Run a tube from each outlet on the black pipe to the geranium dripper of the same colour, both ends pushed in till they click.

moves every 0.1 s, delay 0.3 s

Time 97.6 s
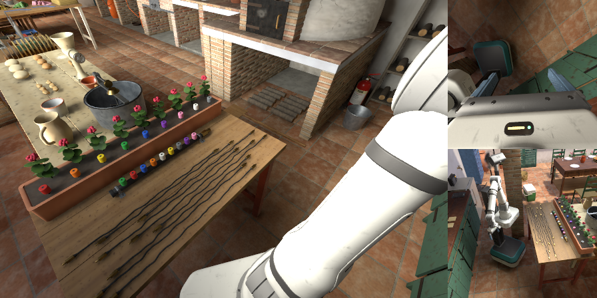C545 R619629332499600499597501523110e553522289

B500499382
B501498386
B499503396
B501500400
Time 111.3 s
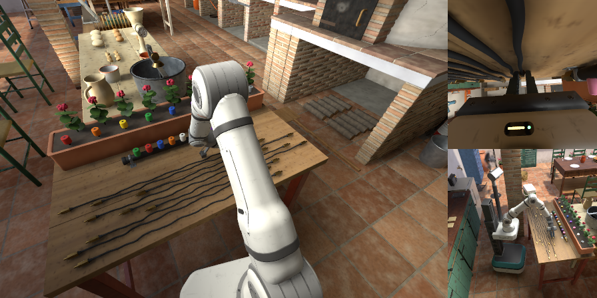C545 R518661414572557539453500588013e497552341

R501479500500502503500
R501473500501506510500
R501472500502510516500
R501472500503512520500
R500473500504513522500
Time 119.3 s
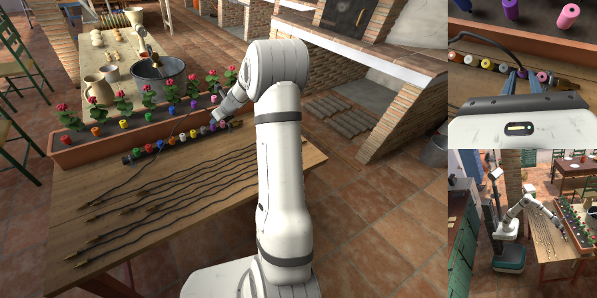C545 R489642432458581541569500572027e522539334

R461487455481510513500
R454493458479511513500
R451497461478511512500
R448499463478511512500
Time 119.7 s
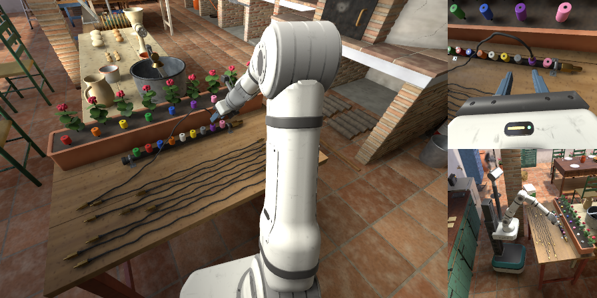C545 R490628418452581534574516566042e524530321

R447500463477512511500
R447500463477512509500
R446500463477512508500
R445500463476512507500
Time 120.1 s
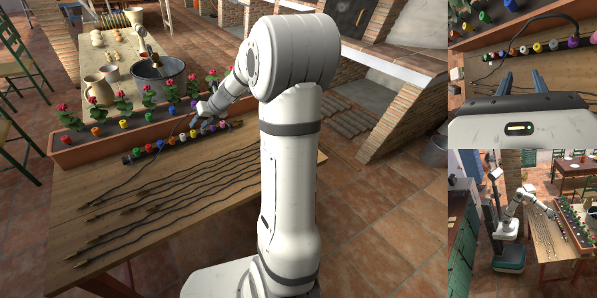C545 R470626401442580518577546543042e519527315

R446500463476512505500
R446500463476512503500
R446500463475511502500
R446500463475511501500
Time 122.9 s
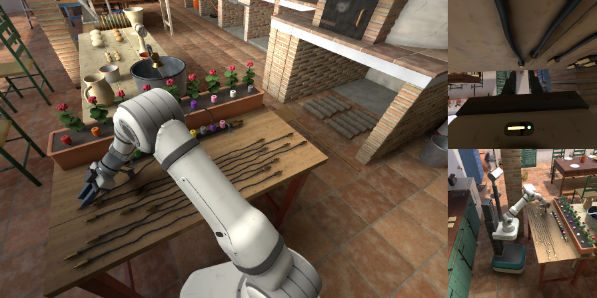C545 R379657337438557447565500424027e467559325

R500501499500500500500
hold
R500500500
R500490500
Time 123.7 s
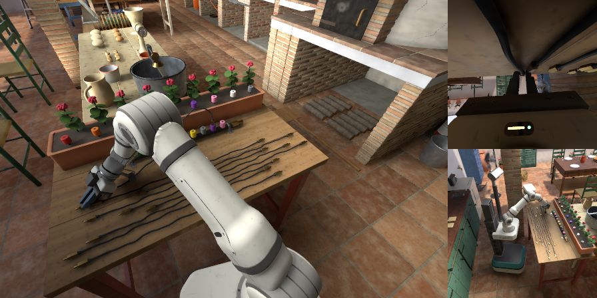C545 R378658337438557447565500424013e465561325

R502436500515490496500
R509437508518489496500
R518443517519488497500
R531456530519488497500
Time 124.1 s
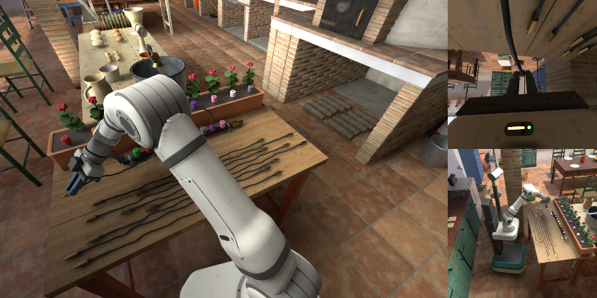C545 R378636337443566450571508430013e471549318

R542470540519488496500
R548481547519488495500
R550487549519487495500
R551492549520487496500
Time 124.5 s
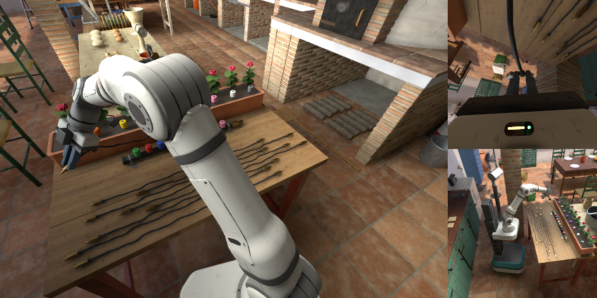C545 R388615346454580462582522447013e480539312

R552494550520487496500
R552495550520488496500
R551496550520488495500
R551496550520488495500
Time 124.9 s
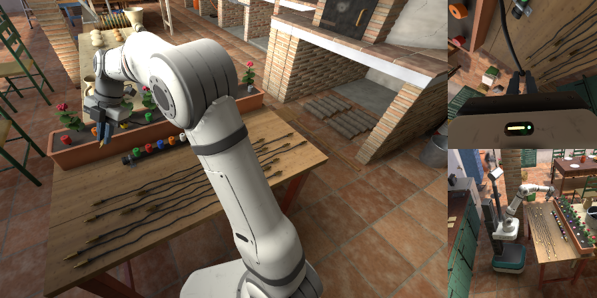C545 R409609367465591479591528471013e489534313

R551496550520487496500
R551496550520487496500
R551495550520488496500
R551496550520488496500
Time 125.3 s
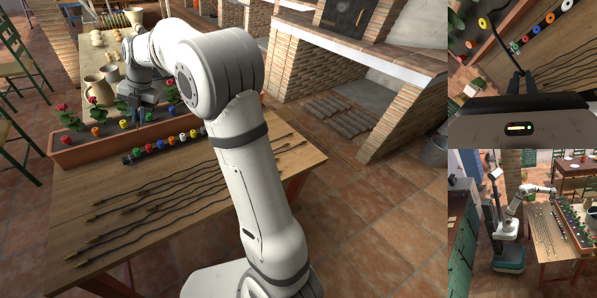C545 R430607388472596500596528496013e498531314

R550497552520488496500
R547500554520488496500
R542504556520488496500
R533512560520488496500
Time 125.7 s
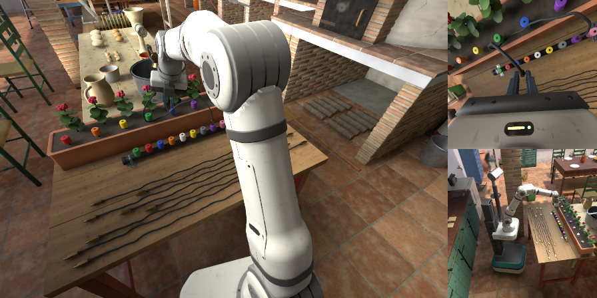C545 R452605409475594523596520521013e506529315

R522520561518489496500
R506527556513493497500
R493530547508496499500
R488526533504498500500
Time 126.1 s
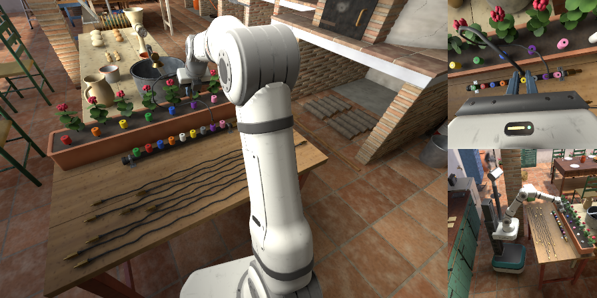C545 R467607433474586544591506542013e511532321

R490519520
R494510509
hold
hold
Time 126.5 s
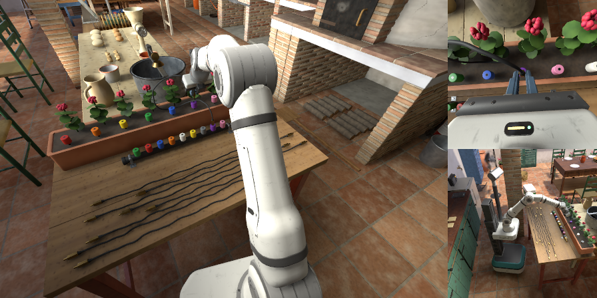C545 R466618450473582550588500547013e508542335

R499500499
hold
hold
hold
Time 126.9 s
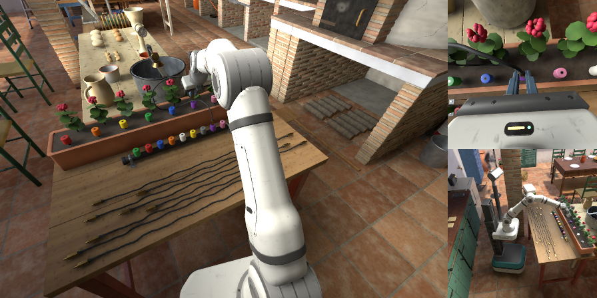C545 R465620452473582551588500547013e507545338

R501502497501500500500
R502505495502500501500
R502506496502500501500
R501506499
R499505501
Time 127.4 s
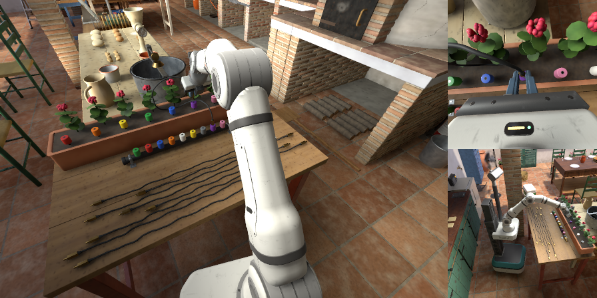C545 R464620452473582551588500547013e507544337

R499504502
R499503503
R499502503
R499502502
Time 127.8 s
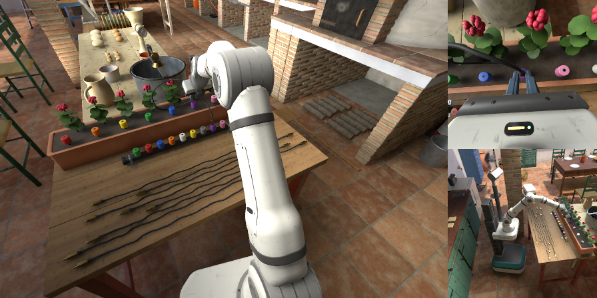C545 R465623451472581552588500547013e508544337

R499503501
R499505500
R499507500499500500500
R499511500
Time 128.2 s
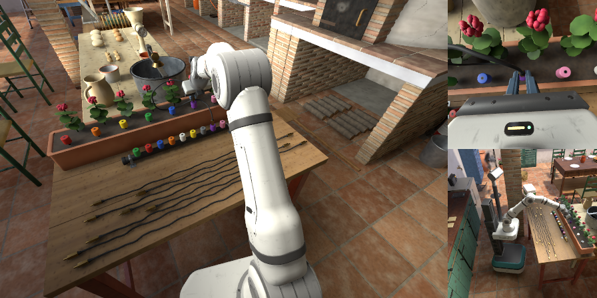C545 R464624452472581552588500547013e507545338

R499514500498499499500
R499514500498493499500
R499516501497486499500
R499517501497477499500
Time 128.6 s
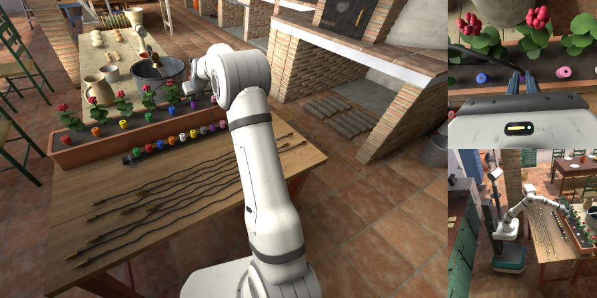C545 R464625452472581552588500547013e507546339

R499518501498473498500
R499518501498478498500
R499519501497488498500
R499520501497504498500
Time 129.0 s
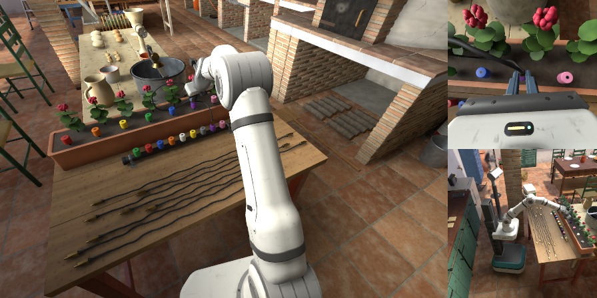C545 R464625453463580546578500563013e509548342

R499521500497518498500
R498518500498525498500
R499518500497525499500
R499518500497518500500
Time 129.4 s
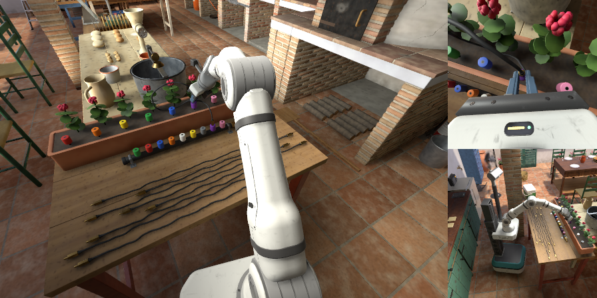C545 R464627453456581540566499575012e510550345

R499517500497510500500
R499512500
R499506499498502500500
R499502499
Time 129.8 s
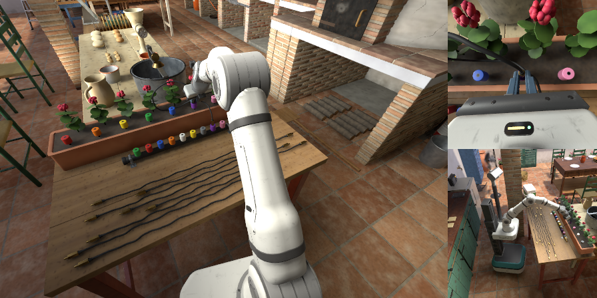C545 R464628453471580552586499550012e507547341

R500499499499500500500
R500498499
hold
hold
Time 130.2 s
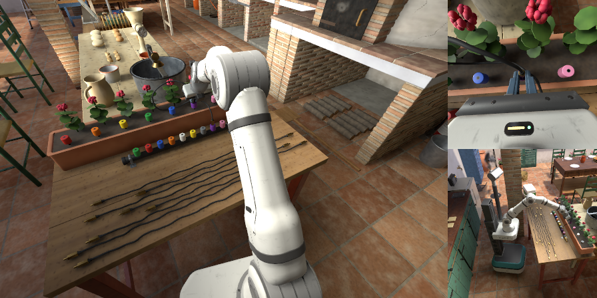C545 R464627452473581553588499547012e507546339

hold
hold
R500498499500500500515
hold
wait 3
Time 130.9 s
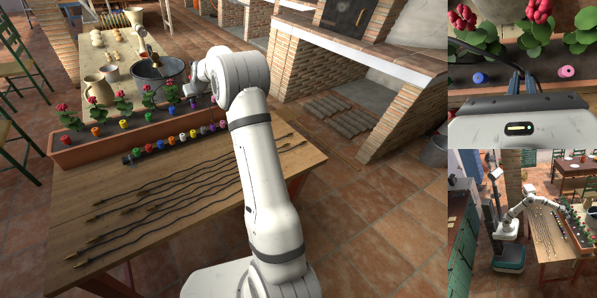C545 R464627452473581552588499547012e507546339

R500501500
R501496497
R504488492
R509478483
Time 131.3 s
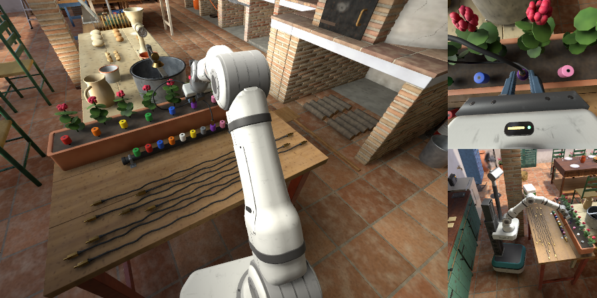C545 R464627452473581552588500547027e507546339

R514470473499501501500
R515467461495504502515
R513470451489508503500
R502479447484511505500
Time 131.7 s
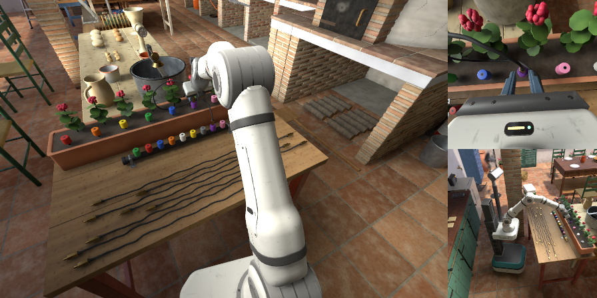C545 R466622448473581552588500547027e508542335

R485489446480513506500
R471497447479514506500
R464501449479515506500
R461504452479515506500
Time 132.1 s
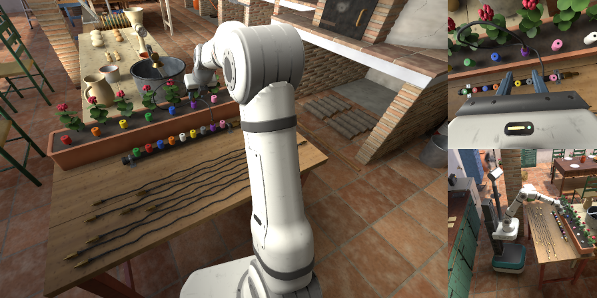C545 R471610430474586544592510537042e513531320

R458506454479514506500
R456507455479514507500
R456507455479515507500
R456507456479515507500
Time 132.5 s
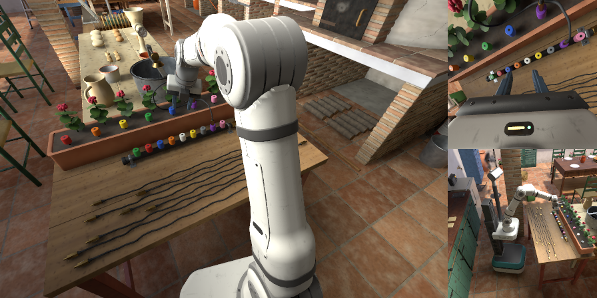C545 R457610408473593523596525511042e509528314

R456507456479514507500
R456507456479514507500
R456507456479514507500
R456507457479514507500
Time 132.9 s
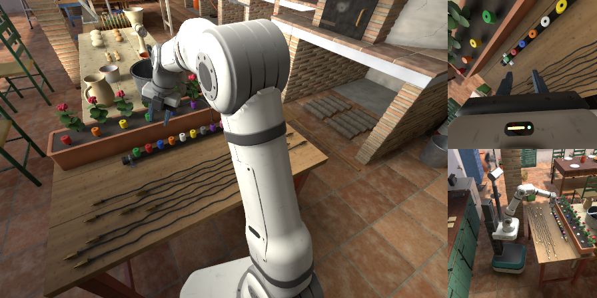C545 R440612390467594502593533482042e504529313

R456508457479515507500
R457509457479515507500
R457511457479514507500
R458515458479514507500
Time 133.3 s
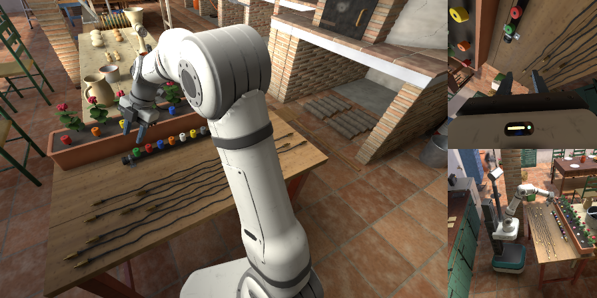C545 R422615371457588482583532454042e499530312

R459520460479515507500
R464530465479515506500
R472541473480514506500
R482550484483512506500
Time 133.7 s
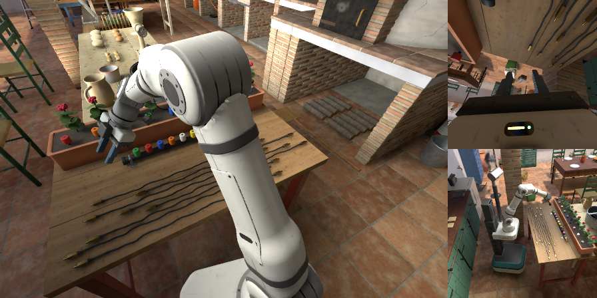C545 R404619353444576468568521430042e493532311

R492552493488509504500
R498544499493505502500
R500532500
R500519500
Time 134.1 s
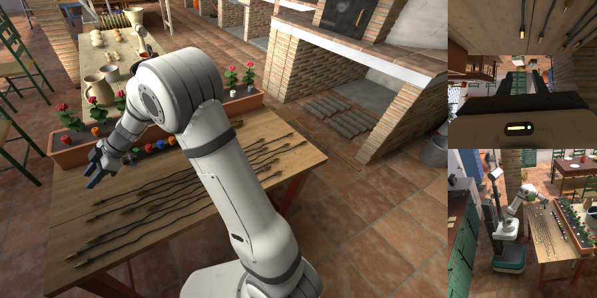C545 R392635342431561462551504414042e483539315

hold
hold
hold
hold
